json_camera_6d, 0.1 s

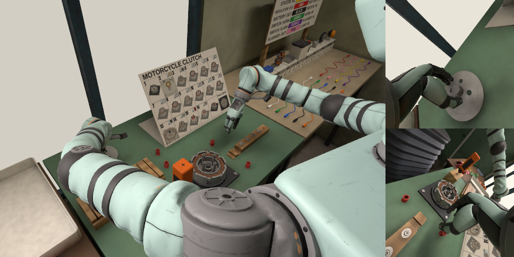R 146 2 923, -6 76 65, -65 46 -60, 15, tips 12 20 104, 13 59 105, 5 37 62. L -338 83 911, -6 75 65, 56 57 -61, 40, tips 13 -13 104, 20 -66 105, 6 -65 105. Base. Camera 709, 6 -76 -65
{"right": {"position": [0.146, 0.002, 0.923], "rotation": [0.755, 0.457, -0.470, -0.653, 0.461, -0.601], "gripper": 0.015, "thumb": [0.012, 0.020, 0.104], "index": [0.013, 0.059, 0.105], "middle": [0.005, 0.037, 0.062]}, "left": {"position": [-0.338, 0.083, 0.911], "rotation": [0.827, -0.332, 0.454, 0.560, 0.566, -0.605], "gripper": 0.040, "thumb": [0.013, -0.013, 0.104], "index": [0.020, -0.066, 0.105], "middle": [0.006, -0.065, 0.105]}, "base": [0.000, 0.000, 0.000]}

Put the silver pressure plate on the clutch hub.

{"right": {"position": [0.146, 0.002, 0.923], "rotation": [0.755, 0.457, -0.470, -0.653, 0.461, -0.601], "gripper": 0.015, "thumb": [0.012, 0.020, 0.104], "index": [0.013, 0.058, 0.105], "middle": [0.005, 0.037, 0.062]}, "left": {"position": [-0.339, 0.091, 0.918], "rotation": [0.827, -0.331, 0.455, 0.560, 0.567, -0.604], "gripper": 0.040, "thumb": [0.013, -0.013, 0.104], "index": [0.020, -0.066, 0.105], "middle": [0.006, -0.065, 0.105]}, "base": [0.000, 0.000, 0.000]}
